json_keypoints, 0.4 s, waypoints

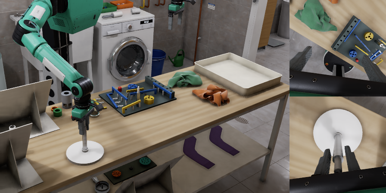R 614 -639 131, 0 0 -100, 14 -99 0, 31. L 653 148 416, 0 0 -100, 0 -100 0, 110. Base. Camera 1459 -1650 1017, -42 77 -48, 87 50 4
{"right": {"points": [613.2, -638.9, 251.2, 610.1, -613.7, 131.2, 617.3, -664.1, 131.2]}, "left": {"points": [653.0, 148.3, 535.5, 652.8, 83.4, 415.5, 652.6, 213.4, 415.6]}, "base": [0.0, 0.0, 0.000]}

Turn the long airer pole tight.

{"right": {"points": [613.0, -638.9, 250.9, 592.8, -624.7, 130.8, 635.1, -653.0, 131.1]}, "left": {"points": [651.9, 148.3, 536.0, 651.9, 83.4, 415.9, 651.7, 213.4, 416.0]}, "base": [0.0, 0.0, 0.001]}
